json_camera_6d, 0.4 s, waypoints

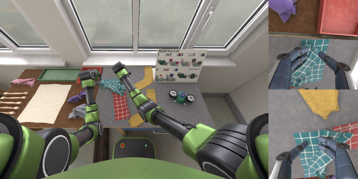R -106 -78 882, 0 56 83, -1 83 -56, 25, tips 0 -22 145, 12 21 146, -12 20 146. L -309 -74 862, 0 37 93, 1 -93 37, 27, tips 0 22 145, 12 -21 146, -12 -22 147. Base. Head 0 57. Camera 1518, 0 -54 -84
{"right": {"position": [-0.106, -0.078, 0.882], "rotation": [1.000, 0.007, -0.008, -0.010, 0.826, -0.563], "gripper": 0.025, "thumb": [0.000, -0.022, 0.145], "index": [0.012, 0.021, 0.146], "middle": [-0.012, 0.020, 0.146]}, "left": {"position": [-0.309, -0.074, 0.862], "rotation": [-1.000, -0.010, 0.006, 0.012, -0.931, 0.366], "gripper": 0.027, "thumb": [0.000, 0.022, 0.145], "index": [0.012, -0.021, 0.146], "middle": [-0.012, -0.022, 0.147]}, "base": [0.000, 0.000, 0.000], "head": [0.002, 0.999]}

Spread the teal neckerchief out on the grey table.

{"right": {"position": [-0.101, -0.108, 0.918], "rotation": [1.000, 0.008, -0.007, -0.010, 0.827, -0.562], "gripper": 0.026, "thumb": [0.000, -0.022, 0.145], "index": [0.012, 0.022, 0.147], "middle": [-0.012, 0.021, 0.146]}, "left": {"position": [-0.317, -0.109, 0.918], "rotation": [-1.000, -0.009, 0.002, 0.008, -0.827, 0.562], "gripper": 0.027, "thumb": [0.000, 0.023, 0.145], "index": [0.012, -0.022, 0.147], "middle": [-0.012, -0.022, 0.147]}, "base": [0.000, 0.000, 0.000], "head": [0.002, 0.999]}
